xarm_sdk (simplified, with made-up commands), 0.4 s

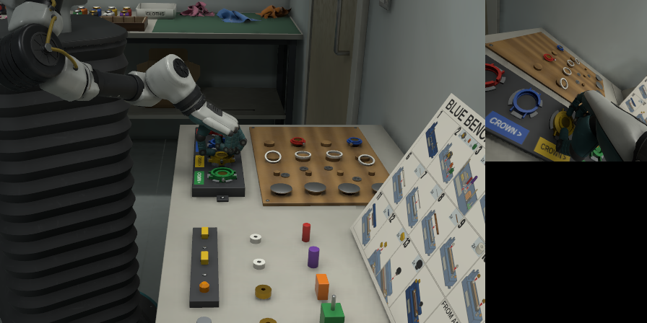R 237 -378 23, 4 2 -100, 85 -52 2, 13, tips 17 27 107, 17 67 108, 6 43 69, -10 41 61, -22 40 55. Base. Camera -411 -1452 551, 50 77 -39, 84 -54 2
arm.set_servo_cartesian([237.3, -377.8, 23.3, 178.6, -2.5, 58.8])
arm.set_gripper_position(117)
arm.move_thumb(16.8, 26.8, 106.5)
arm.move_index(17.2, 66.6, 108.0)
arm.move_middle(6.3, 43.4, 68.8)
arm.move_ring(-10.0, 41.0, 60.9)
arm.move_little(-21.5, 40.4, 55.0)
base.move(0.0, 0.0, 0.0)

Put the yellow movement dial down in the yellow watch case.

arm.set_servo_cartesian([236.7, -378.0, 23.5, 178.2, -2.5, 58.1])
arm.set_gripper_position(132)
arm.move_thumb(17.0, 24.8, 106.5)
arm.move_index(17.2, 68.6, 108.0)
arm.move_middle(6.3, 43.4, 69.1)
arm.move_ring(-10.3, 40.9, 61.1)
arm.move_little(-21.1, 40.4, 54.9)
